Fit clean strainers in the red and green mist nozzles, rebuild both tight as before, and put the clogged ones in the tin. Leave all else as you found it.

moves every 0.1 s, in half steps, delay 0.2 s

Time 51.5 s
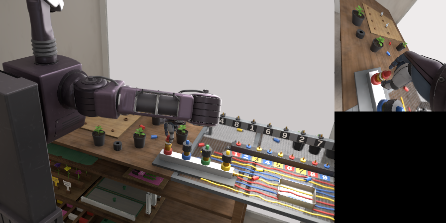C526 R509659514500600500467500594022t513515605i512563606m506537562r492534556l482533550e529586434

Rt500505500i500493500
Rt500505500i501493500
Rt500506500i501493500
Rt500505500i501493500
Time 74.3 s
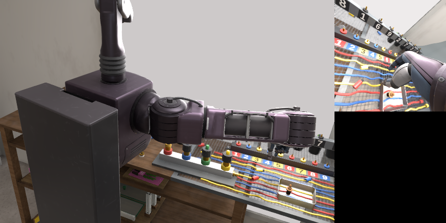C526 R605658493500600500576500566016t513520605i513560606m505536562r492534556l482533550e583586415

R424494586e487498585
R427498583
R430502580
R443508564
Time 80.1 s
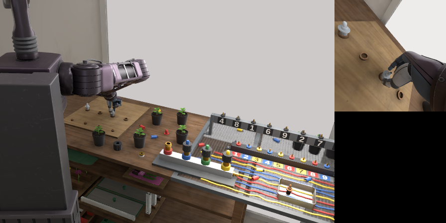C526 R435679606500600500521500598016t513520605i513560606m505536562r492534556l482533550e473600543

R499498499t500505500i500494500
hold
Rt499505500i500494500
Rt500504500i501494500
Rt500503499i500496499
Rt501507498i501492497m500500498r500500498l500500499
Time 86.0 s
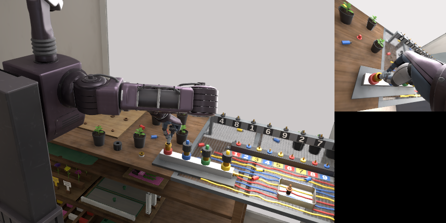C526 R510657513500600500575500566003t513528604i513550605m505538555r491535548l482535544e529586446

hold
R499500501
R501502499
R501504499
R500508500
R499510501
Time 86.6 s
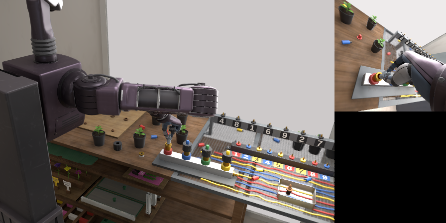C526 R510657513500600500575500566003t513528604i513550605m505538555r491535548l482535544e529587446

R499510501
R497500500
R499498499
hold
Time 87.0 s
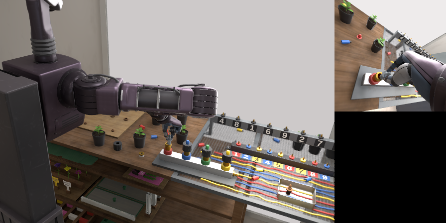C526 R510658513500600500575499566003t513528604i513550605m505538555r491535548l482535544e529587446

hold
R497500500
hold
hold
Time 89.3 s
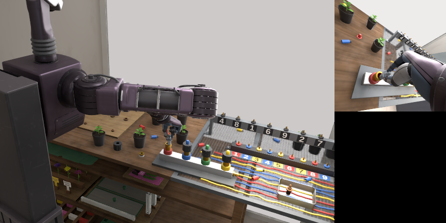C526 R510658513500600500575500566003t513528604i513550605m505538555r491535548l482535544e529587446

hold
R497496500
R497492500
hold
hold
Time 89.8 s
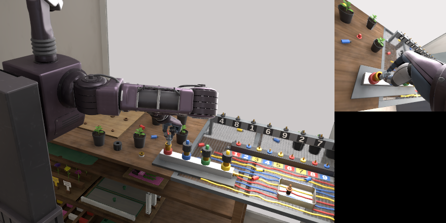C526 R510657513500600500575500566003t513528604i513550605m505538555r491535548l482535544e529587446

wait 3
R497500500t501506498
R497502500
R497506500
R499508501
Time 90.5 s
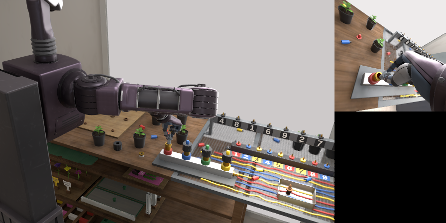C526 R510657513500600500575500566003t513528604i513550605m505538555r491535548l482535544e529587446

R499508501
R497500500
hold
hold
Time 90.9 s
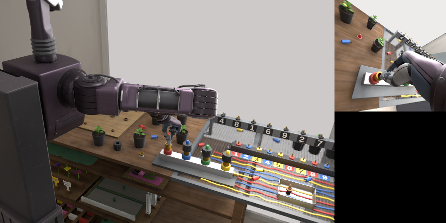C526 R510658513500600500575500566003t513528604i513550605m505538555r491535548l482535544e529587446

hold
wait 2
R499496501
R499492501
R499492501
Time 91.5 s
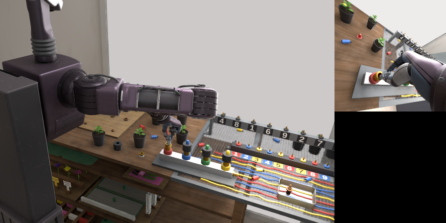C526 R510658513500600500575500566003t513528604i513550605m505538555r491535548l482535544e529587446

hold
hold
hold
hold
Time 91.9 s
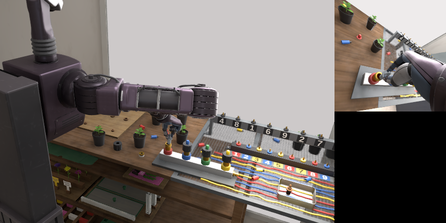C526 R510657513500600500575500566003t513528604i513550605m505538555r491535548l482535544e529587446

R496500501
R494502506
R493504507
R494506506
R497508503
R499510501
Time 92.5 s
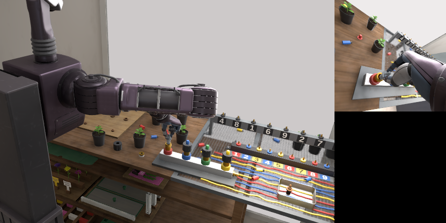C526 R509658514500600500575500566003t513528604i513550605m505538555r491535548l482535544e529588447

R497510500
R497510500
R497510500
R497510500
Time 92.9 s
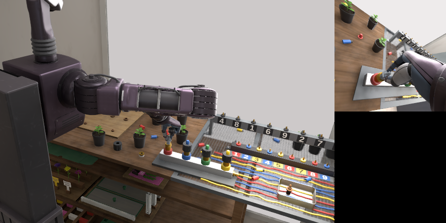C526 R509660514500600500575500566003t513528604i513550605m505538555r491535548l482535544e528589448

R497508500
R499508499
R499510499
R497510500
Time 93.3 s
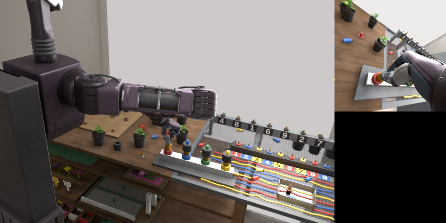C526 R509662514500600500575500566003t513528604i513550605m505538555r491535548l482535544e528590448

R497508500
R497504500
R497498500
hold
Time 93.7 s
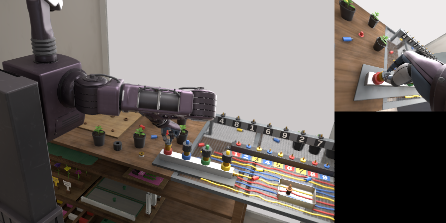C526 R509663514500600500575500566003t513528604i513550605m505538555r491535548l482535544e528591449

hold
hold
hold
hold
Rt501505499i501495499
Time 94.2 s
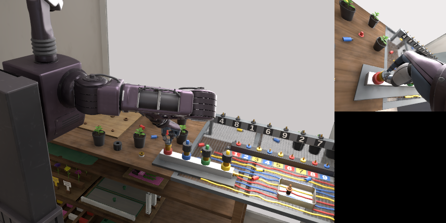C526 R509663514500600500575500566003t513528604i513550605m505538555r491535548l482535544e528591449

Rt500502500i500498500
Rt500499500i500501500
Rt500497500i500503500
Rt500495500i500505500
Rt500489500i500512500m500499503r500499502l500499503
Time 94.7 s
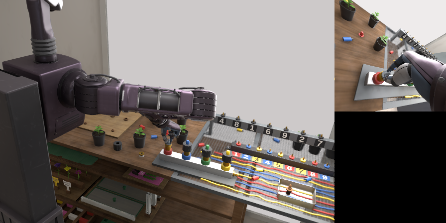C526 R509663514500600500575500566005t513527604i513551605m505537555r491535548l482535544e528591449

Ri499510500m500499504r501498503
Rm500500505r500499505
Rm500500505
Rr500501503l500500501
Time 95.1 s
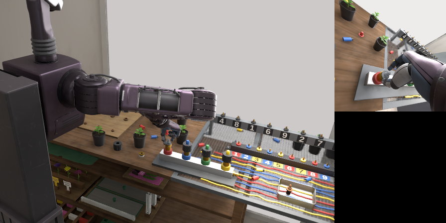C526 R509663514500600500575500566020t513517604i513562605m505536558r492534551l482534546e528591449

R497498500r500500502l500500501
R497482500l500500501
R496464501l500500501
R479454507l500500501
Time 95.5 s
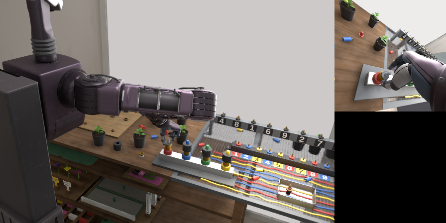C526 R509663514500600500575500566022t513515604i512563605m505536562r492534555l482533548e528590448

R455460515500502500500l501500501
R428492525500504500500e491478589
R413528529499504501500l501500501
R414554530499504499500
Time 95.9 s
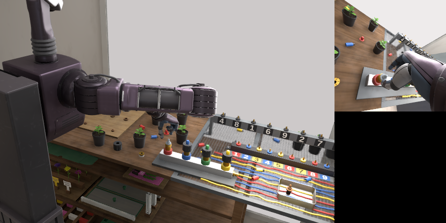C526 R501656517500600500576500565022t513515604i512563605m505536562r491534555l482533549e528587456

R421568526499506499500e432480660
R434576522500506500500l500499501e428504636
R448578516500506500500e439532594
R465570507e461548551
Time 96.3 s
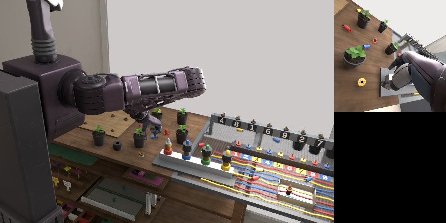C526 R487667522501600500578500563022t513515604i512563605m505536562r491534555l482533549e516584487

R480556503500502500500e476548524
R492530500e492530506
Re499508501
R497500500
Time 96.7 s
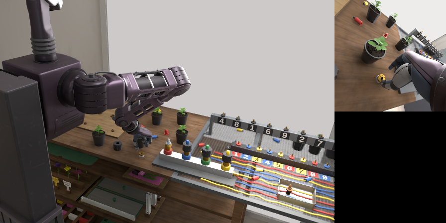C526 R481680524500600500579500561022t513515604i512563605m505536562r491534555l482532550e510593495

hold
hold
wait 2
R497514497
R496528493
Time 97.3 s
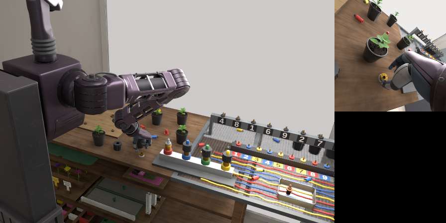C526 R481681524500600500579500561022t513515604i512563605m505536562r491534555l482532550e510593495

R496534493
R497526497
R497516500
hold
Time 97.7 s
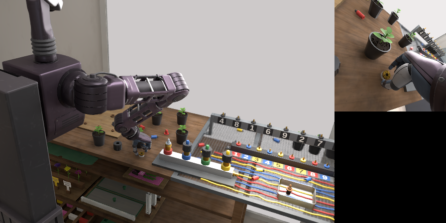C526 R480686523500600500579500561022t513515604i512563605m505536562r491534555l482532550e510598495

hold
Ri501501500
Rt500500501
Rt499500501
Ri500501501
hold
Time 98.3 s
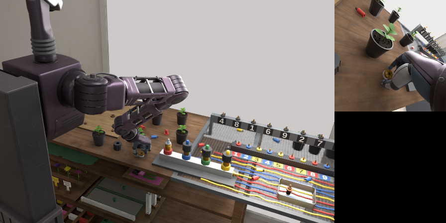C526 R480687523500600500579500561021t513516605i513563605m505537562r491534555l482532550e510598495

hold
Rt500506500i500494500
hold
Rt500507499i500493499
Rt500508499i500493499
Ri500494500
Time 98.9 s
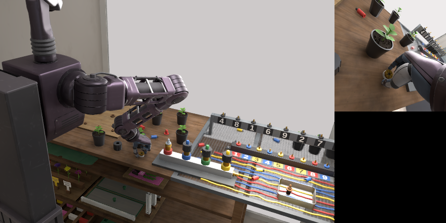C526 R480687523500600500579500561017t512518605i513559606m505537562r491534555l482532550e510598494

hold
Rt500503500i500495500
Rt501504499i501496499l500500499
R499494499m500500498r500500498l500500498
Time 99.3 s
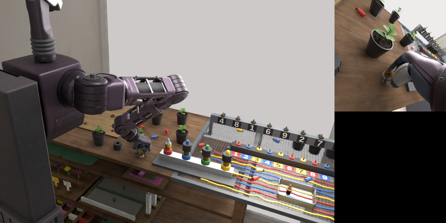C526 R480687523500600500579500561011t512522605i513554606m505537562r491534555l482532550e510598494

R501478499t501507499i501495499m500500497e504476501
R510452498t500507499i500494499r500500497l501500498e513452496
R518426493m500500498l501501498
R532414487
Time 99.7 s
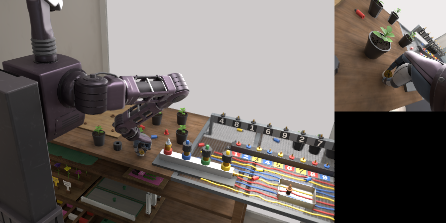C526 R481682523500600500579500561010t513523605i513554606m505537559r492534553l482533548e511594494

R548414485e542416443
R561418481e540416428
R569422478e539420412
R573436477e541448392
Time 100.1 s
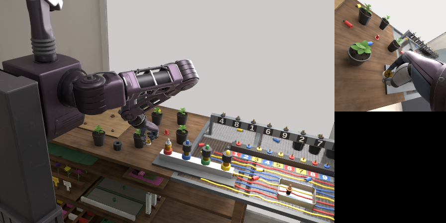C526 R491665520500600500579500561010t513523605i513554606m505537558r492534552l482533547e519577483

R578450478i501494498m500500499r500501499e541482378
R565476480e534516391
R541504487500500500500e521536431
R518518496e510532470
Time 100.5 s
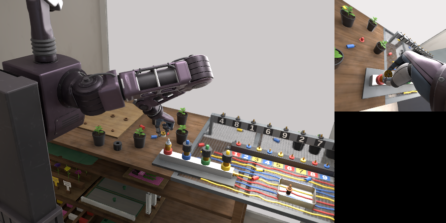C526 R506655515500600500579500561010t513523605i513554606m506537558r492534551l482534547e526572460

R503512500e503516491
hold
R497500500
hold
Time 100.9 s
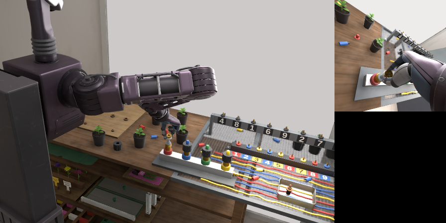C526 R509657514500600500579500561010t513523605i513554605m506537558r492535551l482534547e527576457

hold
R499502501
R497504503e503512494
R497506503e501518496
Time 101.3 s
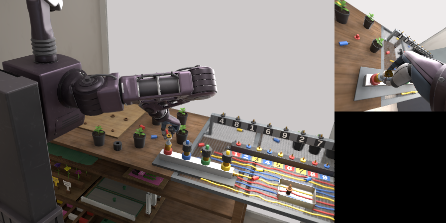C526 R509657514500600500579500561010t513523605i513554605m506537558r492535551l482534547e527576457

R499508501e501518496
R497510500e501518496
R497512500e500514500
R497510500
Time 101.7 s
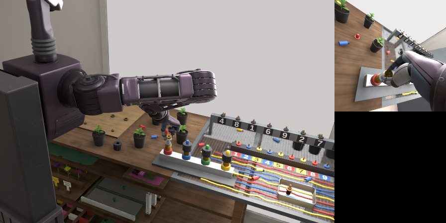C526 R509659514500600500579500561010t513523605i513554605m506537558r492535551l482534547e528580456

R497510500
R497510500
R497510500
R497510500
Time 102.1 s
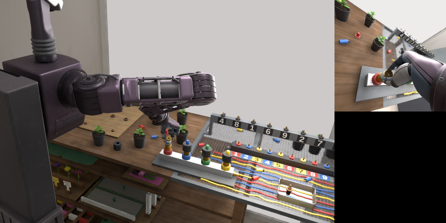C526 R509661514500600500579500561010t513523605i513554605m506537558r492535551l482534547e528581456

R497510500
hold
R497502500
R497498500
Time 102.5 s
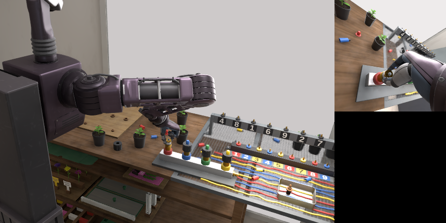C526 R509663515500600500579500561010t512523605i513554605m506537558r492535551l482534547e528583457

hold
hold
hold
hold
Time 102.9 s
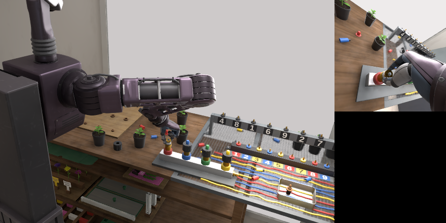C526 R509663515500600500579500561010t512523605i513554605m506537558r492535551l482534547e528583457

hold
hold
hold
hold
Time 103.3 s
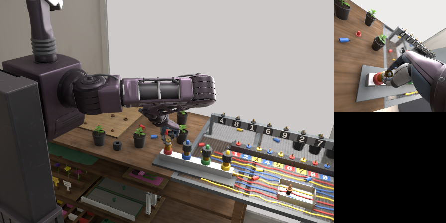C526 R509663514500600500579500561010t512523605i513554605m506537558r492535551l482534547e528583457

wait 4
Rt499506499
hold
hold
hold
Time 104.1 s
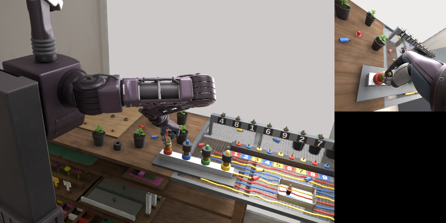C526 R509663514500600500579500561010t512523605i513554605m506537558r492535551l482534547e528583457

hold
hold
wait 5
Rt502506499
hold
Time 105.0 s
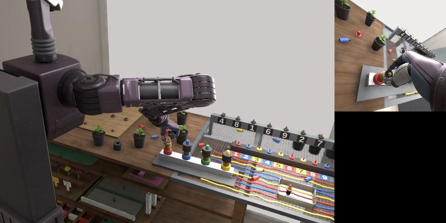C526 R509663514500600500579500561010t511523605i513554605m506537558r492535551l482534547e528583457

hold
hold
Rt500506498
R499500501t500503499i500497499
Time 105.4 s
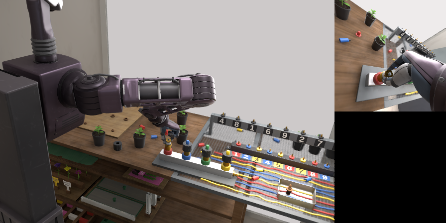C526 R509663514500600500579500561010t513523605i513554605m506537558r492535551l482534547e528583457

Rt500499500i500501500
Rt500498500i500503500
Rt500496500i500504500
Rt500492500i500508500m500500501r500500501l500500501
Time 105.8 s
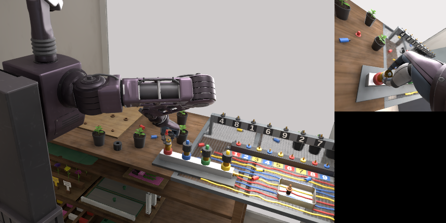C526 R509663515500600500579500561013t512521605i513556605m506537558r492535551l482534547e528583457

Rt500494500m500500502r500500502
Rt500497500i500504500m500500504
Rr500500502l500500501
Rl500500501
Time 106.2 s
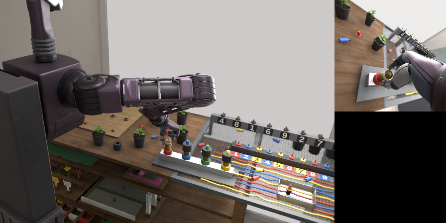C526 R509663515500600500579500561022t512515605i513563605m506537560r492534553l482534547e528583457

Rm500500501r500500502l500500501
R499488499l500500501
R497468500t500501500l500500501
R497450514r500499501
R496440535
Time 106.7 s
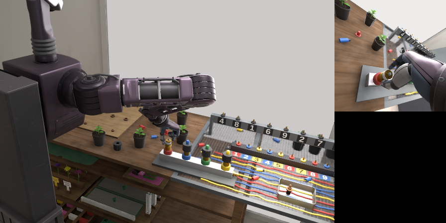C526 R509662514500600500579500561022t512515605i513563605m506537562r492534555l482533549e528581456

R495452565e488462547
R497478592l500499501
R497502609
R497518612
